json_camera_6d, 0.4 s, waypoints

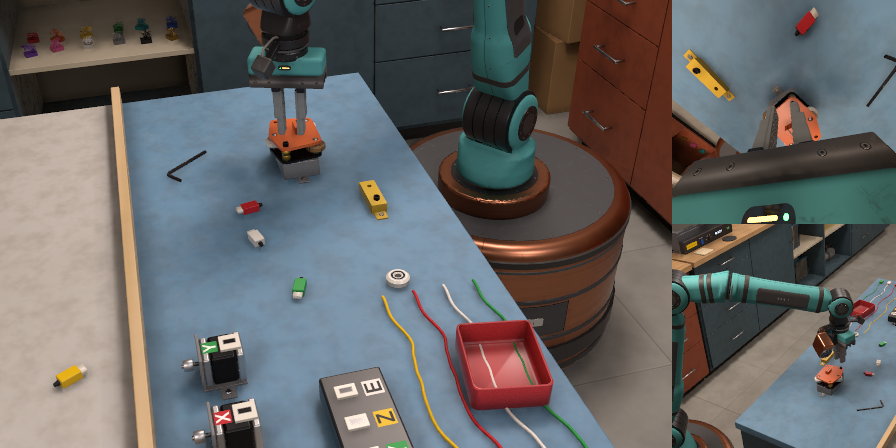R -69 -153 1282, 3 82 56, -99 -4 11, 19. Camera 698, -2 -82 -57
{"arm": {"position": [-0.069, -0.153, 1.282], "rotation": [-0.112, 0.564, -0.818, -0.993, -0.038, 0.109], "gripper": 0.019}}

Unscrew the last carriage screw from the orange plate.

{"arm": {"position": [-0.080, -0.137, 1.303], "rotation": [-0.505, 0.501, -0.703, -0.863, -0.272, 0.426], "gripper": 0.019}}
